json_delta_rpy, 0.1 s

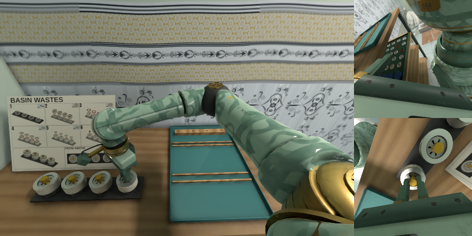R 510 -140 79, 0 1 -100, 99 10 0, 19. L 272 37 -18, -35 -82 -45, -53 57 -63, 110. Base. Head -43 33. Camera 169 -60 504, 61 -57 -54, -68 -73 0

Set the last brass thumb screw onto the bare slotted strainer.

{"right": {"position": {"x": -0.1, "y": 0.0, "z": 0.0}, "rotation": {"roll": 0.3, "pitch": -0.4, "yaw": -12.8}, "grip": 0.10}}
